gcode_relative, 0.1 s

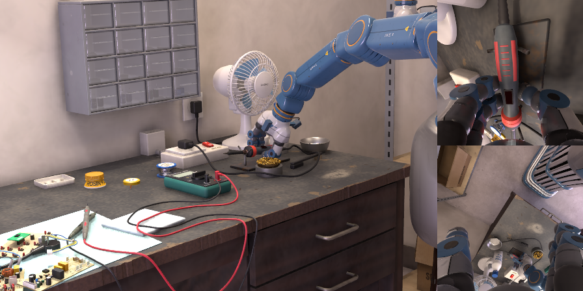R 442 -259 313, 0 0 -100, -50 87 0, 115, tips 0 -72 116, 15 70 117, -15 70 117. L 725 5 45, 53 10 -84, -85 7 -53, 17, tips 0 20 115, 15 -20 117, -16 -19 117. Camera -664 1441 500, 72 -66 -22, -68 -73 -3

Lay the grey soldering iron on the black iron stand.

T2 G91 G1 X0.4 Y0.0 Z-0.1 A0.0 B0.0 C0.0 S2.0
